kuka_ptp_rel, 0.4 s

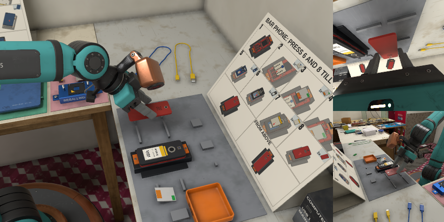R joints 2 -27 137 -21 36 33, 488 -63 71, 58 -23 -78, 37 93 -1, 51. Camera 155 -583 649, 44 57 -69, 80 -60 1

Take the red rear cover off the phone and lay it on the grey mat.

PTP_REL {A1 -3.84, A2 2.27, A3 2.06, A4 -5.93, A5 -2.29, A6 8.98}
GRIP(41.0)
